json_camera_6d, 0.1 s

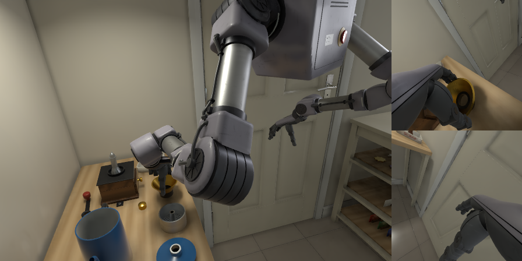R 412 46 1081, 7 91 41, -69 -25 68, 96, tips 15 -12 123, 26 105 124, 5 106 125, -16 106 122, -40 102 103. L -110 188 812, 7 91 40, -3 40 -92, 83, tips 15 1 124, 25 -98 125, 5 -95 125, -12 -42 58, -27 -39 53. Base. Camera 1360, -7 -91 -41
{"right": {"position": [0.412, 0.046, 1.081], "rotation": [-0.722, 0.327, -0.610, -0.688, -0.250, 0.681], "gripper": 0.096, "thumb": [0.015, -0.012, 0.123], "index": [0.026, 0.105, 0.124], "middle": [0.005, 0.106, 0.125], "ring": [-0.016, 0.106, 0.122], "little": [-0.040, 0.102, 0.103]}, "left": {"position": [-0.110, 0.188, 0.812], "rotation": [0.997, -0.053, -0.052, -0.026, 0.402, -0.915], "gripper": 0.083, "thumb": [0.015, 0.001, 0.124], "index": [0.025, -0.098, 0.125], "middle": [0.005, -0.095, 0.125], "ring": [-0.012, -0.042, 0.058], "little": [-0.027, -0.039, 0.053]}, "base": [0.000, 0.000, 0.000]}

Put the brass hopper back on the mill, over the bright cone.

{"right": {"position": [0.412, 0.046, 1.081], "rotation": [-0.722, 0.327, -0.610, -0.688, -0.250, 0.681], "gripper": 0.096, "thumb": [0.015, -0.012, 0.123], "index": [0.026, 0.105, 0.124], "middle": [0.005, 0.106, 0.125], "ring": [-0.016, 0.106, 0.122], "little": [-0.040, 0.102, 0.103]}, "left": {"position": [-0.110, 0.186, 0.812], "rotation": [0.997, -0.053, -0.050, -0.024, 0.409, -0.912], "gripper": 0.067, "thumb": [0.016, -0.019, 0.124], "index": [0.024, -0.085, 0.126], "middle": [0.005, -0.088, 0.125], "ring": [-0.012, -0.043, 0.057], "little": [-0.027, -0.039, 0.052]}, "base": [0.000, 0.000, 0.000]}
